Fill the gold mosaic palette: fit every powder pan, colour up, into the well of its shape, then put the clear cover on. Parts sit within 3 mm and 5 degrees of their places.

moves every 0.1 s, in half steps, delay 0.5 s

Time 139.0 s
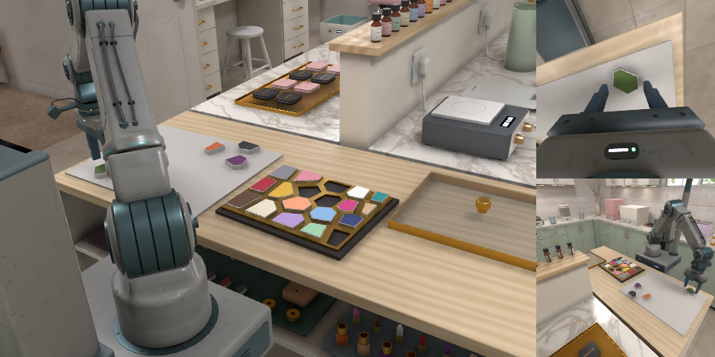C528 R397647547500600499433501574064e432543480

R500502500500500500460
R500500500500500500460
R500500500500500500490
R500498500500500500490
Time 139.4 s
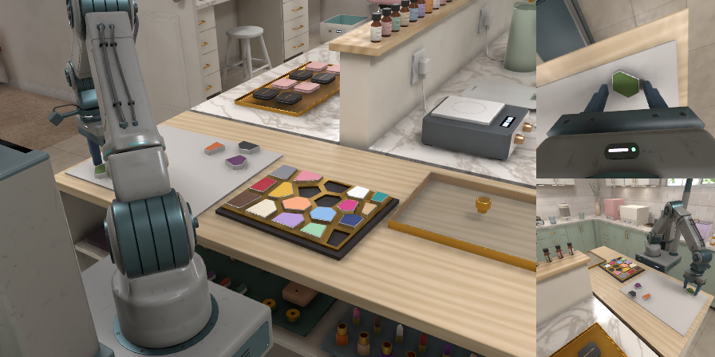C528 R397651547500600499433501574064e432544482

R502484499500500500490
R504470499
R518466493501492502500
R538472486500480500500
R567478474500468500500
R591486465500456500500
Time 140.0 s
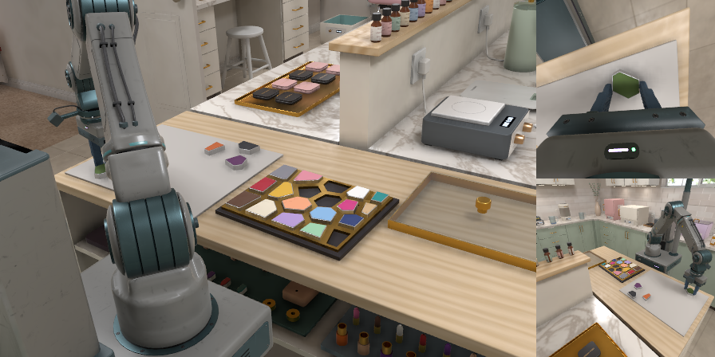C528 R397651547501600499433501574049e431545482

R607492459500448500500
R616498457500444500500
R619500454500442500500
R619498454499442498500
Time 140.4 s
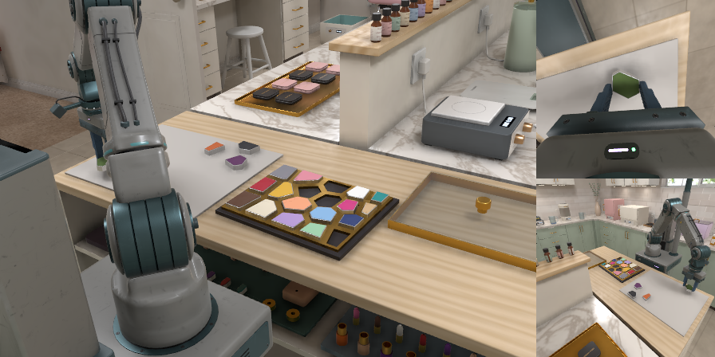C528 R401645546500600499428501569049e435540478

R617498455499442498500
R617500455499442498500
R619500454500442500500e556482458
R619500454500442500500
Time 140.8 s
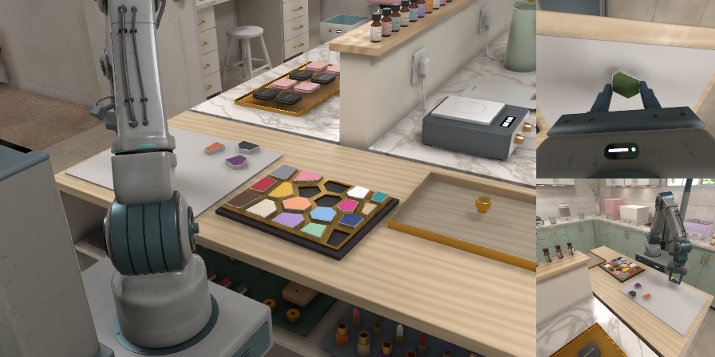C528 R423643537500600500407500538049e448532470

R619500454499442498500
R617500455500440497500
R617500455502440499500
R619500454500442500500
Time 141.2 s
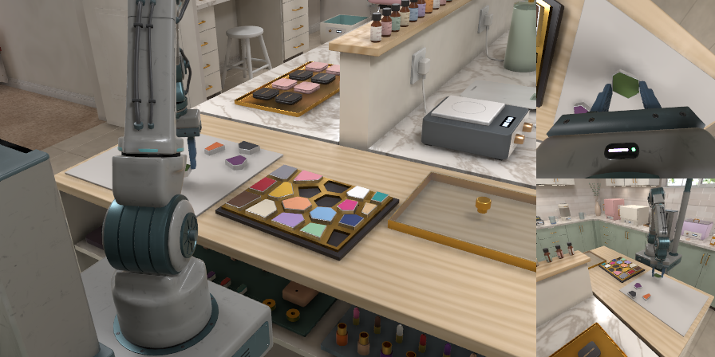C528 R449643527500600499400500494049e461527461

R619500454499442498500
R617500455499442498500
R613500457499444498500
R607504459499446498500
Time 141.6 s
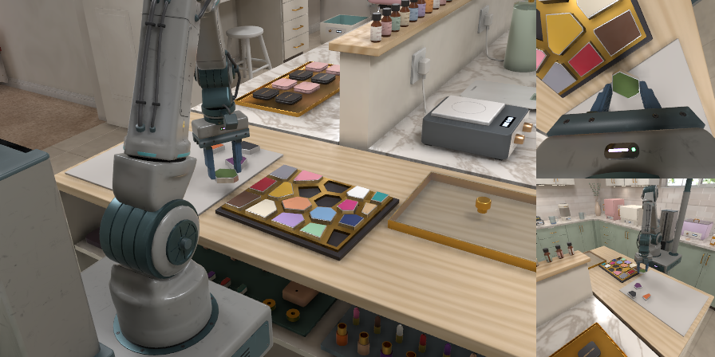C528 R475643516500600500412500452049e471524452

R591506465502454499500
R572508473502464499500
R547508481499476498500
R528506489499486498500
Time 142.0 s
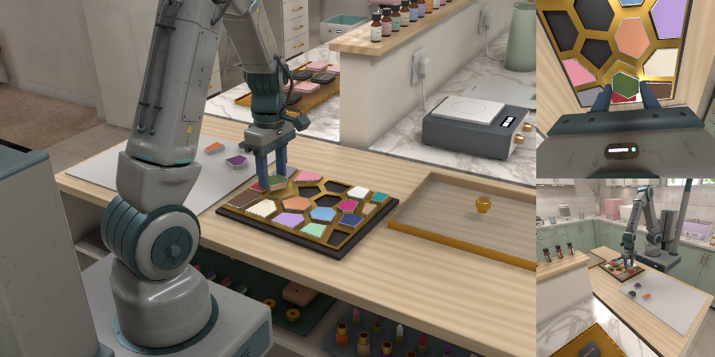C528 R501643506500600500441499419049e481524445

R513502497
hold
R500500500
hold
